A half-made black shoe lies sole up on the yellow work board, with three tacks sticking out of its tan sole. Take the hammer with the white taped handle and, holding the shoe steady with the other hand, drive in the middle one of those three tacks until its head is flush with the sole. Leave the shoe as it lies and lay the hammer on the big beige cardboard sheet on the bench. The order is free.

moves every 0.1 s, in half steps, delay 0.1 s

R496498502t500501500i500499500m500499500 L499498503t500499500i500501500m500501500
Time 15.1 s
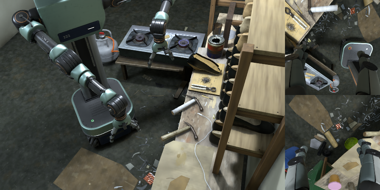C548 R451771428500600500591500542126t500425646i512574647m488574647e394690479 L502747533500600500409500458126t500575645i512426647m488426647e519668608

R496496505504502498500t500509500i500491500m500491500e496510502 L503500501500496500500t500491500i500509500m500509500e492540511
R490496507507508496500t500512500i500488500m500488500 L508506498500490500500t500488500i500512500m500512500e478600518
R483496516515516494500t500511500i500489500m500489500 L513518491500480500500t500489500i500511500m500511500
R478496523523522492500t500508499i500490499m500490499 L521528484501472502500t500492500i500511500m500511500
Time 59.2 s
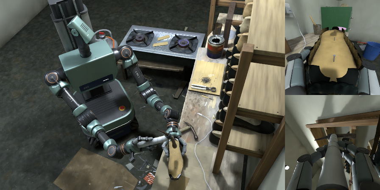C548 R486779414591460492540592501018t500483645i512520645m488516646e384808482 L512805414499514401400500501055t500536645i512461646m488466647e478824538

R491450500499500480500i500481493m500484493
R477372494498500445500i500484494m500487495
R478360496493500445500
R496476500498500492500
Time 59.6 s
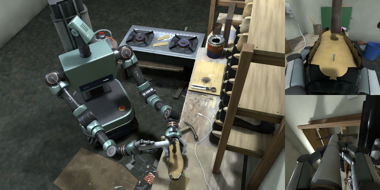C548 R484768414585448493552585500017t500482646i512520645m488514646e386804480 L512805414499514401400500500055t500536645i512461646m488466647e478824538

R516608505505500543500
R523662506508500566500t500523489i500481493m500485494
R508560502503500528500
R487430498497500472500
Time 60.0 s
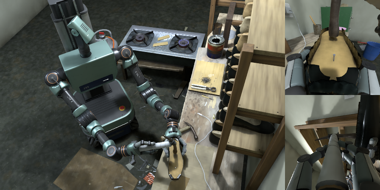C548 R487785414595470492531595501018t500481646i512519646m488513646e384808482 L512805414500514401400500500055t500536645i512461646m488466647e478823538

R475356495495500439500t500525488m500488495
R478376498495502453500
R501508502500502504500
R521630505505500552500
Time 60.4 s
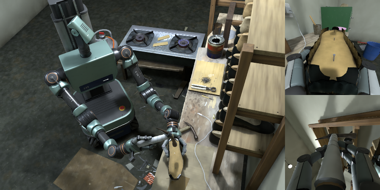C548 R484765414583444493556583499017t500483645i512520646m488514646e386805481 L512805414499514401400500501055t500536645i512461646m488466647e478824538

R522650504505500561500
R504534503501500515500
R484414499496500463500
R472338494494500433500t500522490i500479492m500486494
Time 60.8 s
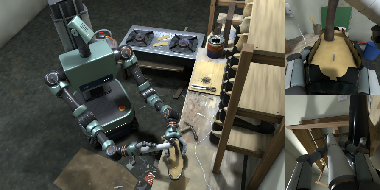C548 R487783414593465492535594501017t500484644i512522646m488515647e385807482 L512805414499514401400500501055t500536645i512461646m488466647e478824538

R481396499495500462500
R504536503502500517500
R521648505506500558500
R519636506505502556500
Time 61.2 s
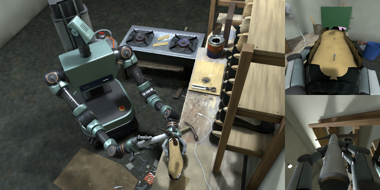C548 R485774414589456493545590500017t500484645i512522646m488515646e384808482 L512805414499514401400500501055t500536645i512461646m488466647e478824538

R499518503500502509500
R485436501498500474500
R485432497499500473500
R489460501498500488500
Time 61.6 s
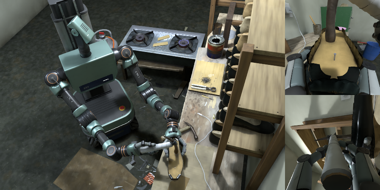C548 R486781414592462492538593501017t500483645i512522646m488514646e384809482 L512805414499514401400500501055t500536645i512461646m488467647e478824538

R496492502
hold
hold
hold
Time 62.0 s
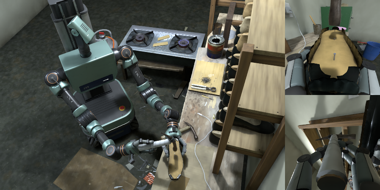C548 R485776414590458492542591500017t500483645i512521646m488514646e384808482 L512805414499514401400500501055t500536645i512461646m488467647e478824538

R498498505
R497502511
R493508517
R491512521500500500500
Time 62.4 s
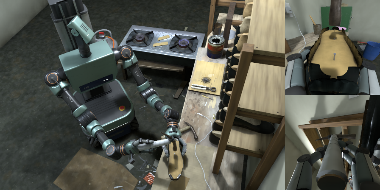C548 R485777415590458492542591500017t500483645i512521646m488514646e384810484 L512805414499514401400499501055t500536645i512461646m488467647e478824538

R493514522
R496514518499500503500
R498510513
R498506505499500503500
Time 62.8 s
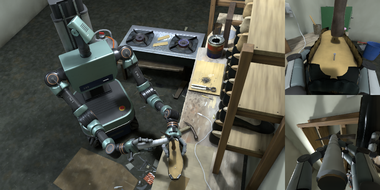C548 R483781419591460492540592500017t500483645i512521646m488514646e384814488 L512805414499514401400499501055t500536645i512461646m488467647e478824538

R499504503
R499502503500500500500
hold
hold
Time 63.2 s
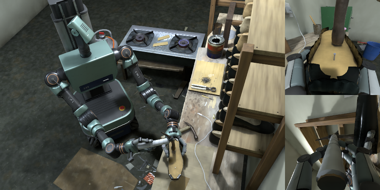C548 R484782419592462492539592500017t500483645i512521646m488514646e383814488 L512805414499514401400499501055t500536645i512461646m488467647e478824538

R500496500
hold
hold
R497498504500500500500t500517493i500483495m500491497
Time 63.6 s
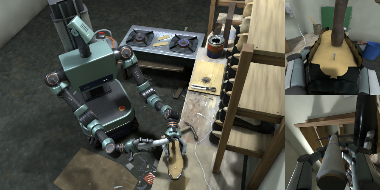C548 R484782419592462492539592500017t500483645i512521646m488514646e383814488 L512805414499514401400499501055t500536645i512461646m488467647e478824538

R497500504t500506498i500494499m500497499
R499500503t500499500i500501500m500501500
Rt500498500i500502500m500502500
Rt500497500i500503500m500503500
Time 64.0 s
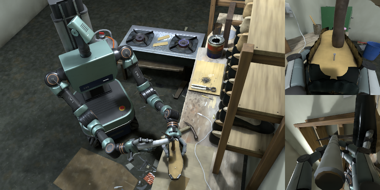C548 R484782419592462492538592500021t500481646i512524647m488515646e383814488 L512805414499514401400499501055t500536645i512461646m488467647e478824538

Rt500496500i500503500m500504500
R502498499t500495500i500504500m500509500
R504496498
R507492496i500501500m500505501
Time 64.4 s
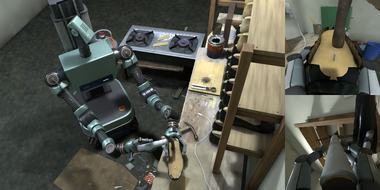C548 R484782419592462492539592501031t500477646i512529647m488521646e383814488 L512805414499514401400499501055t500536645i512461646m488467647e478824538

R509492495
R512492496
R510492497
hold
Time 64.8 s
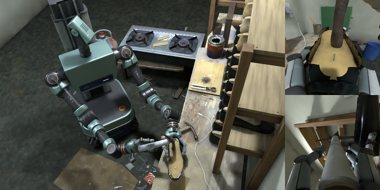C548 R486781418592462492539592501034t500475646i512530647m488525647e385811486 L512805414499514401400499501055t500536645i512461646m488467647e478824538

Ri500499499
R498498501i500498499
Rm500500499
hold
Ri500497500
R500498500
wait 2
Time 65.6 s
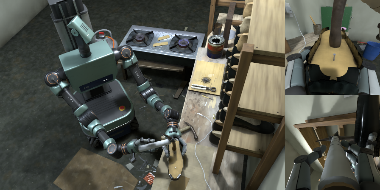C548 R487781418592462492538592501034t500475646i512529647m488524646e385811486 L512805414499514401400499501055t500536645i512461646m488467647e478824538

hold
R496498500i500497500
R492500502
R494500501498496501500
R496498500496490500500i500497499
R496496497494484501500
